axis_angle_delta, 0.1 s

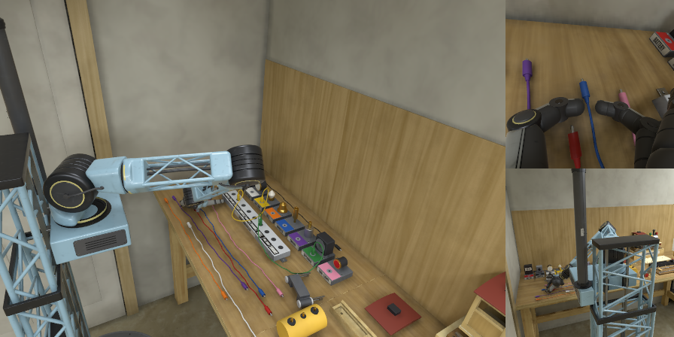R 546 384 11, 28 72 -63, 96 -23 16, 15, tips 0 -20 158, 30 125 157, 0 18 160, -30 124 157. Base. Camera 112 -981 973, 42 77 -47, 89 -46 5

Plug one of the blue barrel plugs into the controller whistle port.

position: 0.1 0.0 -0.3; rotation: -0.38 -0.91 -0.17 0.3; gripper: 1.4; thumb: 0.0 0.1 0.0; middle: 0.0 -0.2 0.0; ring: 0.0 0.0 0.0
base: 0.0 0.0 0.0
